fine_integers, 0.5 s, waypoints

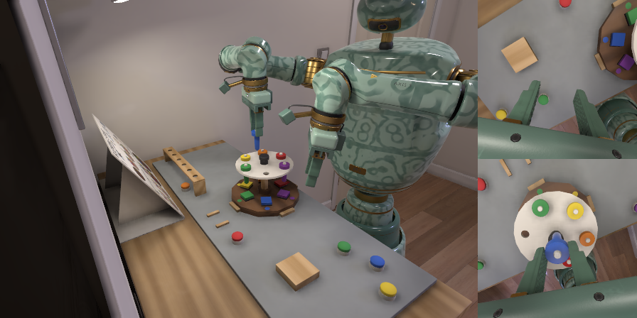R 453 -183 246, -2 -1 -100, -43 -90 1, 29. L 526 58 217, 11 -14 -98, -81 -59 0, 46. Base. Camera 1019 376 550, -59 -67 -45, -73 68 -5
45297,-18290,24634,30565,-6848,-258,2939,52579,5767,21748,27260,-13820,2453,4587,0,0,0

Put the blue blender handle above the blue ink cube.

48157,-11948,21434,30635,-6630,-11,1977,52514,5693,21786,27298,-13831,2468,4587,22,14,7
